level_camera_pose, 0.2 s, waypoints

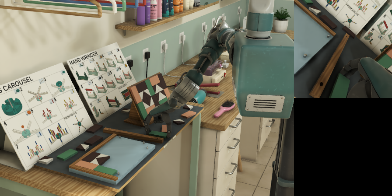R 52 698 1523, -1 100 0, -92 -1 39, 68, tips 15 3 125, 24 86 125, 6 87 125, -10 40 62, -21 39 56. Base. Camera 1609, 0 34 94, 100 -1 0
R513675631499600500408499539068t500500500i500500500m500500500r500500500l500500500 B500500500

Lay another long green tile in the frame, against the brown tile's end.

R511667628498600500408498539053t500512500i499492500m500492499r500500497l501501498
